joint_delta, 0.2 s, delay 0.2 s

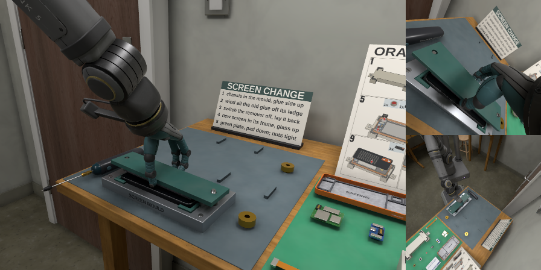R joints 55 17 40 129 46 14 -84, 444 -48 41, -3 -3 -100, 93 36 -4, 51, tips 12 8 104, 17 71 105, 3 71 105. Torso joints 514. Base. Camera 240 -468 286, 52 78 -34, 83 -55 2

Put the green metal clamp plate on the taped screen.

R514502505502500510482485t501521497i500488499m500493499 B500500500
